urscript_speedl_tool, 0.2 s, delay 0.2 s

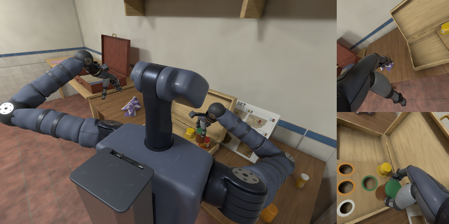R 190 538 690, 0 100 -1, -9 1 100, 46, tips 15 17 124, 24 78 125, 6 79 126, -10 43 56, -22 42 51. L -291 354 776, 0 100 0, -48 0 -88, 96, tips 15 12 123, 21 -106 124, 4 -106 125, -13 -107 122, -28 -104 102. Base. Camera 708, 1 51 86, 100 -2 0

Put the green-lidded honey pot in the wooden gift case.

speedl(in_tool([0.069, 0.047, 0.110, -0.04, 0.01, 0.15]), a=5) # right
rq_move(173) # right
set_thumb([0.000, 0.000, 0.000]) # right
set_index([0.000, 0.000, 0.000]) # right
set_middle([0.000, 0.000, 0.000]) # right
set_ring([0.000, 0.000, 0.000]) # right
set_little([0.000, 0.000, 0.000]) # right
speedl(in_tool([-0.002, 0.000, 0.001, 0.00, 0.00, 0.00]), a=5) # left
rq_move(0) # left
set_thumb([0.000, 0.000, 0.000]) # left
set_index([0.000, 0.000, 0.000]) # left
set_middle([0.000, 0.000, 0.000]) # left
set_ring([0.000, 0.000, 0.000]) # left
set_little([0.000, 0.000, 0.000]) # left
set_base([0.000, 0.000, 0.00])
